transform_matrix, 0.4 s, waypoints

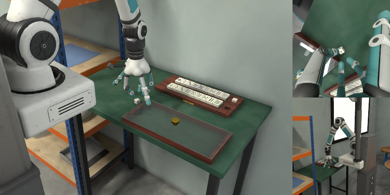R 473 45 50, 0 -6 -100, 99 -14 1, 30, tips 0 -23 147, 111 -36 131, 13 19 147, -14 18 147, -113 -37 129. Base. Camera -209 -632 612, 63 58 -52, 68 -73 1
matrix: 0.142 0.990 -0.002 0.473 0.988 -0.142 -0.058 0.045 -0.057 0.006 -0.998 0.050; gripper: 0.030; thumb: 0.000 -0.023 0.147; index: 0.111 -0.036 0.131; middle: 0.013 0.019 0.147; ring: -0.014 0.018 0.147; little: -0.113 -0.037 0.129
base: 0.000 0.000 0.000

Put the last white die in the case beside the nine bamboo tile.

matrix: 0.151 0.988 -0.011 0.470 0.987 -0.152 -0.052 0.048 -0.053 -0.003 -0.999 0.043; index: 0.113 -0.037 0.128; ring: -0.014 0.019 0.147; little: -0.112 -0.037 0.130
